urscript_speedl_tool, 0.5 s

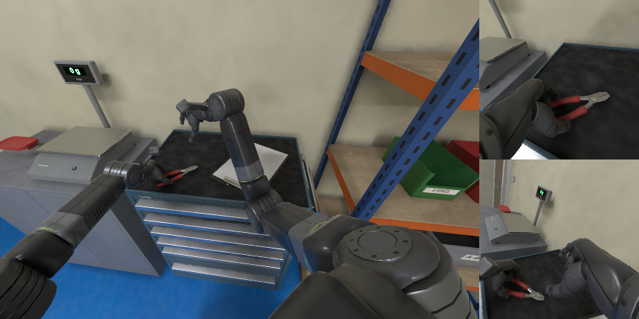R -179 310 545, -43 89 15, -48 -37 80, 45, tips 15 5 125, 15 88 126, 6 43 74, -10 40 66, -22 39 60. L -286 509 519, 43 86 28, 54 0 -84, 30, tips 16 -16 124, 16 -78 125, 6 -43 69, -10 -40 61, -21 -40 55. Camera 524, 0 63 78, 100 0 0

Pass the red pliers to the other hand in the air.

speedl(in_tool([0.004, -0.015, 0.012, 0.02, 0.25, 0.34]), a=5) # right
rq_move(135) # right
set_thumb([0.000, 0.000, 0.000]) # right
set_index([0.000, 0.000, 0.000]) # right
set_middle([0.000, 0.000, 0.000]) # right
set_ring([0.000, 0.000, 0.000]) # right
set_little([0.000, 0.000, 0.000]) # right
speedl(in_tool([0.089, 0.005, -0.122, 0.04, 0.07, 0.22]), a=5) # left
rq_move(215) # left
set_thumb([0.000, 0.000, 0.000]) # left
set_index([0.000, 0.000, -0.002]) # left
set_middle([0.001, 0.000, -0.007]) # left
set_ring([-0.001, -0.003, -0.006]) # left
set_little([-0.001, -0.002, -0.006]) # left
